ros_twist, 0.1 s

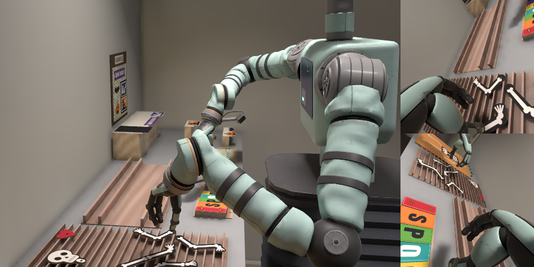R 357 -128 117, 1 1 -100, 64 77 2, 39, tips 13 14 105, 20 66 105, 5 66 105. L 402 230 86, 1 0 -100, -78 62 -1, 32, tips 13 -17 104, 20 -62 105, 6 -62 105. Base. Camera 260 1084 505, 8 -97 -25, -100 -9 2

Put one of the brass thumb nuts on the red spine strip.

right_twist: {linear: {x: 0.110, y: -0.178, z: -0.001}, angular: {x: 0.00, y: 0.05, z: -0.88}}
right_gripper: {position: 0.037}
right_thumb: {thumb_x: 0.000, thumb_y: 0.000, thumb_z: 0.000}
right_index: {index_x: 0.000, index_y: 0.000, index_z: 0.000}
right_middle: {middle_x: 0.000, middle_y: 0.000, middle_z: 0.000}
left_twist: {linear: {x: 0.014, y: 0.018, z: -0.002}, angular: {x: 0.00, y: 0.00, z: 0.00}}
left_gripper: {position: 0.032}
left_thumb: {thumb_x: 0.000, thumb_y: 0.000, thumb_z: 0.000}
left_index: {index_x: 0.000, index_y: 0.000, index_z: 0.000}
left_middle: {middle_x: 0.000, middle_y: 0.000, middle_z: 0.000}
cmd_vel: {linear: {x: 0.000, y: 0.000}, angular: {z: 0.00}}
